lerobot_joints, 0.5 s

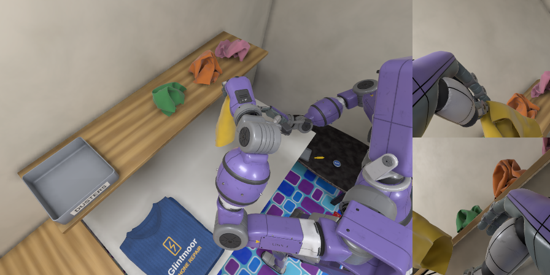R joints 92 64 -103 121 102 44 36, 494 -83 1080, 31 95 0, 88 -29 37, 60, tips 15 9 124, 21 84 125, 4 84 125, -13 85 122. L joints 102 35 -20 111 66 -80 19, 525 105 1366, 53 -40 -75, -60 45 -66, 0, tips 17 -50 120, 22 -60 126, 5 -45 120, -12 -50 122. Torso joints 448. Base. Camera 288 509 1826, 36 -42 -83, -76 -65 0
{"right_j1.pos": 92.5, "right_j2.pos": 64.4, "right_j3.pos": -103.5, "right_j4.pos": 121.2, "right_j5.pos": 102.0, "right_j6.pos": 43.8, "right_j7.pos": 35.9, "right_grip.pos": 63, "right_thumb_x.pos": 14.8, "right_thumb_y.pos": 9.2, "right_thumb_z.pos": 124.3, "right_index_x.pos": 21.0, "right_index_y.pos": 84.3, "right_index_z.pos": 125.1, "right_middle_x.pos": 3.7, "right_middle_y.pos": 84.5, "right_middle_z.pos": 125.1, "right_ring_x.pos": -12.8, "right_ring_y.pos": 84.7, "right_ring_z.pos": 121.5, "left_j1.pos": 101.7, "left_j2.pos": 35.2, "left_j3.pos": -20.0, "left_j4.pos": 110.9, "left_j5.pos": 66.0, "left_j6.pos": -80.3, "left_j7.pos": 19.2, "left_grip.pos": 0, "left_thumb_x.pos": 16.5, "left_thumb_y.pos": -50.0, "left_thumb_z.pos": 120.5, "left_index_x.pos": 21.6, "left_index_y.pos": -60.0, "left_index_z.pos": 126.3, "left_middle_x.pos": 5.3, "left_middle_y.pos": -44.8, "left_middle_z.pos": 120.1, "left_ring_x.pos": -12.5, "left_ring_y.pos": -49.5, "left_ring_z.pos": 121.6, "t1.pos": 448.4, "forward.pos": 0.0, "left.pos": 0.0, "turn_left.pos": 0.0}

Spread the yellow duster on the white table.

{"right_j1.pos": 92.5, "right_j2.pos": 64.4, "right_j3.pos": -103.5, "right_j4.pos": 121.2, "right_j5.pos": 102.0, "right_j6.pos": 43.8, "right_j7.pos": 35.9, "right_grip.pos": 63, "right_thumb_x.pos": 14.8, "right_thumb_y.pos": 9.1, "right_thumb_z.pos": 124.3, "right_index_x.pos": 21.0, "right_index_y.pos": 84.4, "right_index_z.pos": 125.1, "right_middle_x.pos": 3.7, "right_middle_y.pos": 84.6, "right_middle_z.pos": 125.1, "right_ring_x.pos": -12.8, "right_ring_y.pos": 84.9, "right_ring_z.pos": 121.5, "left_j1.pos": 100.1, "left_j2.pos": 33.9, "left_j3.pos": -16.9, "left_j4.pos": 104.6, "left_j5.pos": 77.0, "left_j6.pos": -77.9, "left_j7.pos": 7.5, "left_grip.pos": 0, "left_thumb_x.pos": 20.7, "left_thumb_y.pos": -79.2, "left_thumb_z.pos": 101.4, "left_index_x.pos": 19.3, "left_index_y.pos": -30.7, "left_index_z.pos": 112.1, "left_middle_x.pos": 5.2, "left_middle_y.pos": -42.2, "left_middle_z.pos": 118.7, "left_ring_x.pos": -12.5, "left_ring_y.pos": -49.9, "left_ring_z.pos": 121.6, "t1.pos": 448.4, "forward.pos": 0.1, "left.pos": 0.1, "turn_left.pos": 0.0}
